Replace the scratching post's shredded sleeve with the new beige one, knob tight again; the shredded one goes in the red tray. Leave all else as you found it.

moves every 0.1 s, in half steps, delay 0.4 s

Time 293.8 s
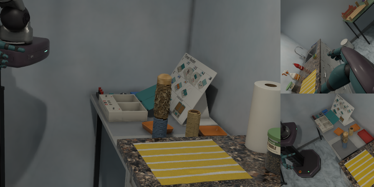C517 R397593639596513475474505403096t515488623i521606624m504606625r487607622l472604602e361501679

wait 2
Ri501500500r500489501l500498501
Ri502500500m501500500r500458494l502476507
Ri502500500m502500500r502437467l506446496
Rm502500500r503451448l507440468
Rl505463455
Rl501490466
Rl500500486
Rr500500495l500501494
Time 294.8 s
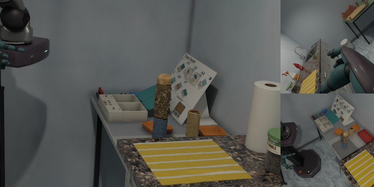C517 R397593639596513475474505404096t515488623i523605624m505606625r489549601l476561605e361501679

B502497504
B506489514
B513479527
B519468541
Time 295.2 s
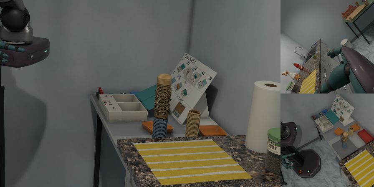C517 R397593639596513475474505404096t515488623i523606624m506606625r490540571l478538563e361501679

B525459552
R503502496 B530453561
B533449567
B535447571
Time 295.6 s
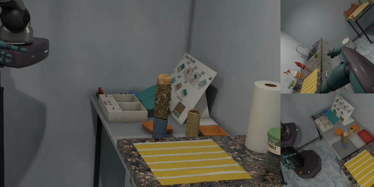C517 R401593636597513479478505403096t515488623i523606624m506606625r490540566l479539560e364501674

B535446571
B534448569
B531452564
B527458556
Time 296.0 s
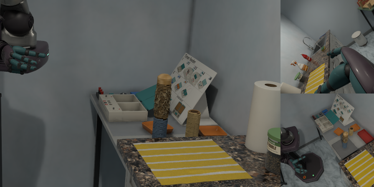C517 R428593620599513499498505400096t515488623i523606624m506606625r490540566l479539560e386501647

B522465545
B516474533
B509485520
hold
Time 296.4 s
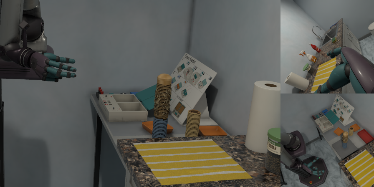C517 R454593611598513517516505401096t515488623i523606624m506606625r490540566l479539560e404501632

hold
hold
hold
hold
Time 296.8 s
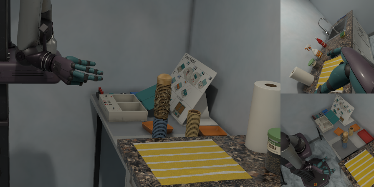C517 R470593608595513528527505404096t515488623i523606624m506606625r490540566l479539560e418501624

hold
hold
R505496505505492505500t500502501i500497501m500498500
R516490512514482512500t500512501i500492501m500488500
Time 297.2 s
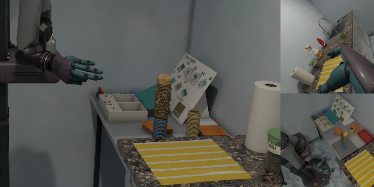C517 R469593608595513527527505404096t515488623i523606624m506606625r490540566l479539560e418501624

R534480528527464525500t500511501
R550472542539450535500t500506500i501495500m500495500
R564464556542442545500t500503500i501496500m500497500
R573460565541440549500t500505501i500498501m500497500
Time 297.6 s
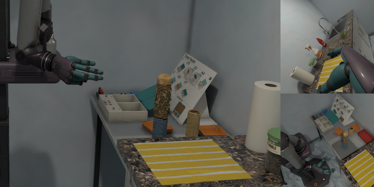C517 R469593608595514528528506404096t515488623i523605624m506606625r490540566l479539560e418501625

R578458572533446548500t500513501i499495501m500493500r500501498l500500498
R579460576524452545500t500499500i500498500m500499500r500501500l501500500
R577460581511460541500t500496499
R576458585499468538500r500500501l500500501
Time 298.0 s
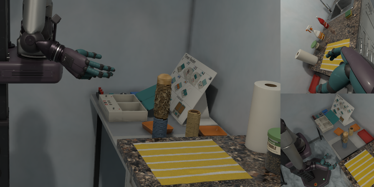C517 R477589616580521556549532419082t515499624i524596625m506596625r490540566l479539560e418492644

R574458589485474536500
R575458591474478536500
R573458593462482535500
R573458593452486533500
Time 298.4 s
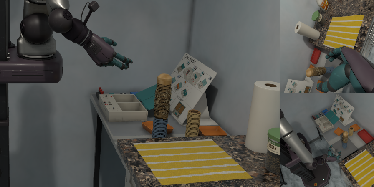C517 R490582630551528581558559443075t515503625i524593626m506592625r490541566l479539560e418488657

R571458595439488530500
R569458596431490527500
R565460592425492524500
R560464589422494520500
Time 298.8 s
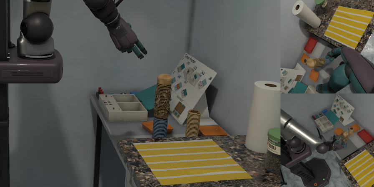C517 R504575649527552581551563442078t515500624i524593626m506593625r490541566l479539560e412487670

R557468583420496519500
R555470579419498515500
R545476565431498511500
R532482546446500507500
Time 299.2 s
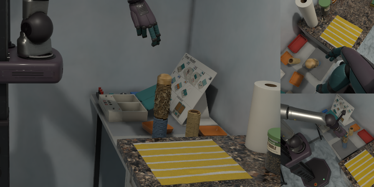C517 R514570663512581558547547425078t515500624i524593626m506593625r490541566l479539560e410487671

R517492524468500504500e556512499
Re530508496
hold
hold
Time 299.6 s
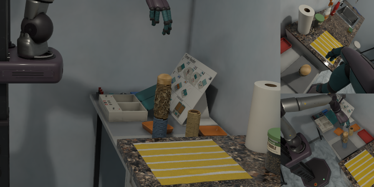C517 R524565677501599510546508412078t515500624i524593626m506593625r490541566l479539560e428489668

hold
hold
R498498498
R496498497
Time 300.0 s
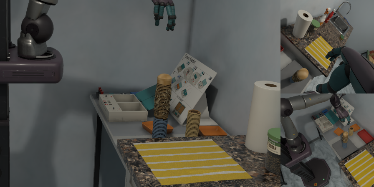C517 R526564679500600500546500411078t515500624i524593626m506593625r490541566l479539560e432490668

R493498495
R493498495
hold
hold
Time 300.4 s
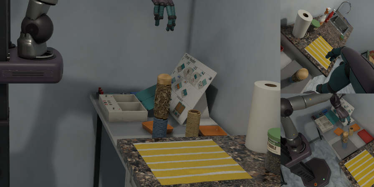C517 R526564679500600500546500411078t515500624i524593626m506593625r490541566l479539560e432490668

hold
R498502498
R498510498e502510500
R498522498e502524500
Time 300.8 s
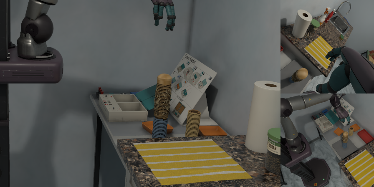C517 R525564679500600500546500411078t515500624i524593626m506593625r490541566l479539560e431490668

R498538498e502540500
R498550498e502548500
R498560498e504552499
R498560498e504552501
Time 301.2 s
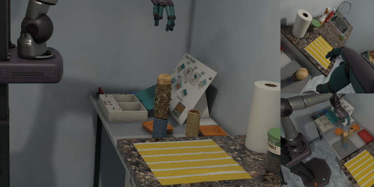C517 R525565679500600500546500411078t515500624i524593626m506593625r490541566l479539560e431490668

R496554499e502552502
R496550499e500550500
R496548499e500550500
R497548496e500550500
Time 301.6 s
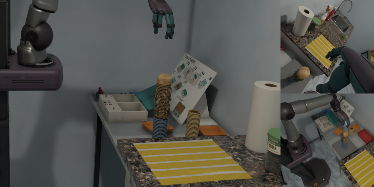C517 R525573679500600500546500411078t515500624i524593626m506593625r490541566l479539560e432498667

R498548498e500550500
R498546498e500550500
R498546498e500550500
R498546498e500550502
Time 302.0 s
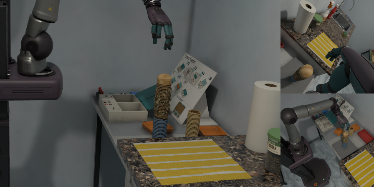C517 R525583679500600500546500411078t515500624i524593626m506593625r490541566l479539560e432507667

R498548498e500550502
R498544498e500550500
R498534498e498548500
R498518498e498532500
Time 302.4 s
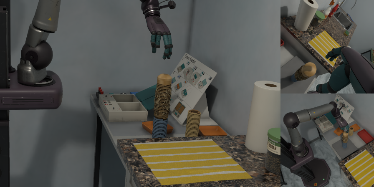C517 R525593679500600500546500411078t515500624i524593626m506593625r490541566l479539560e432518668

hold
hold
hold
hold
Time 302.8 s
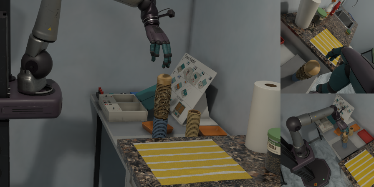C517 R525600679500600500546500411078t515500624i524593626m506593625r490541566l479539560e431526668

hold
R510504499500538500500t500505500i500498500m500496500
R520510501500578500500i500497500
R531520502500610500500i500496500m500496500
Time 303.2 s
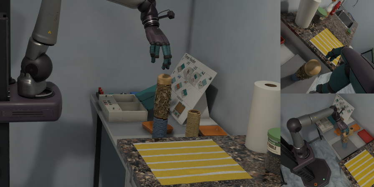C517 R525601679500600500546500411078t515500624i524593626m506593625r490541566l479539560e431526668

R529526504498620500500t500504501i499500500m500499500
R518532502498624502500t500510500i500497500m500496499r500500498l500500498
R510534501498620502500t499500500i500498500m500499500r500499500l501500500
R504528499500596502500t500497500
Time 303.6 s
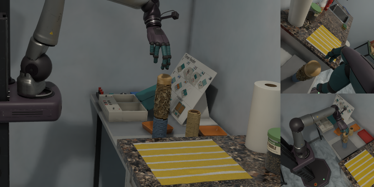C517 R527601679500600501519501402071t515504624i524591626m506590625r490541566l479539560e444531669

R500520498500566500500r500500501l500500501e543534521
R498514498500544500500m500501500e523520523
R496512499500538500500e517516522
R498512498500536500500e517516524
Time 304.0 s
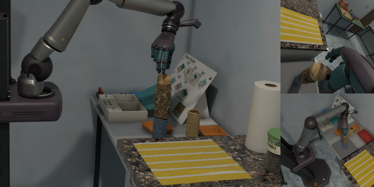C517 R531607679500600500447500415064t515509624i524588626m506587625r490540566l479539559e464542674

R498514498500536500500e512516545
R498514498500532500500e506516562
R498518500502522500500e505512552
R500520498t500507500i500493500m500492500
